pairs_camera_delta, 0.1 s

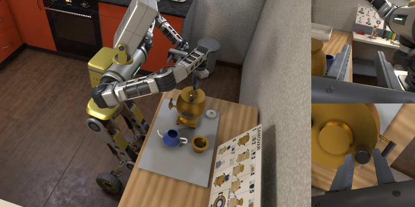R 217 -103 1414, -4 69 73, -44 -67 60, 31. L 96 -232 1494, -36 58 -73, -93 -30 22, 40. Base. Camera 1202, 5 -68 -73

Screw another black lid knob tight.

R: position x=+0 y=+0 z=+0 rotation rx=+1.2 ry=-18.8 rz=-20.0 | L: position x=+0 y=+0 z=+0 | base forward=+0 left=+0 turn_left=+0.0
